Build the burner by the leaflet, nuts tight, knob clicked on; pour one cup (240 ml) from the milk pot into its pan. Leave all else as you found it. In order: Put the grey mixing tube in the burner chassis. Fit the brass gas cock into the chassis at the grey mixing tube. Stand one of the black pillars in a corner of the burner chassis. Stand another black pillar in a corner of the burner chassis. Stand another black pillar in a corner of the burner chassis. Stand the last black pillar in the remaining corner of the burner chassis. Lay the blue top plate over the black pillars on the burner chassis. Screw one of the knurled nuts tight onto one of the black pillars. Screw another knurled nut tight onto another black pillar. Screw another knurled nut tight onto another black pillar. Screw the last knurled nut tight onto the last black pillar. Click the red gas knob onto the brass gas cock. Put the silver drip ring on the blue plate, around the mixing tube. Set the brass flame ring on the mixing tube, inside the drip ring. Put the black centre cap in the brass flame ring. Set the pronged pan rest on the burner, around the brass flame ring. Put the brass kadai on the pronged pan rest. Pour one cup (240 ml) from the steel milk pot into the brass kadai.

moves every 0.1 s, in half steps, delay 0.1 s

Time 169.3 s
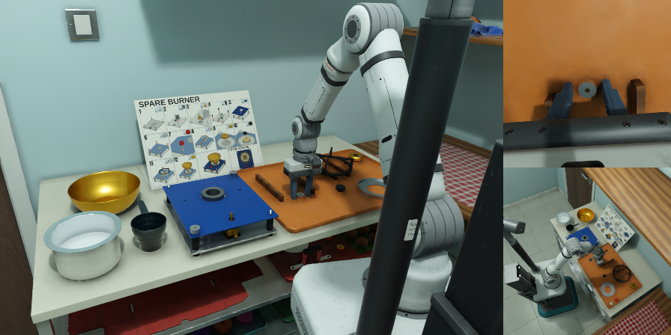C525 R542642507500600500407500465037e562512451

R500498500500500500492
hold
R500498500500500500492
hold
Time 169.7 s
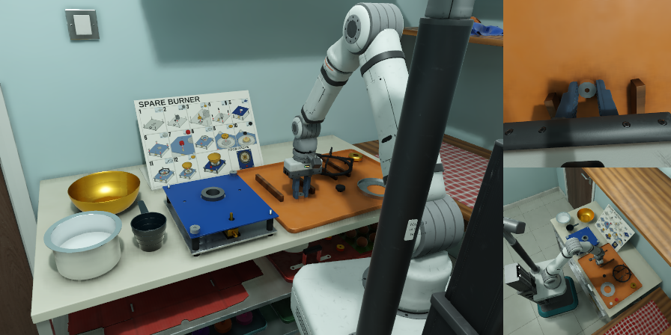C525 R542642507500600500407500465024e562512451

R500500500500500500492
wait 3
R500486500
R500466500
R500436500
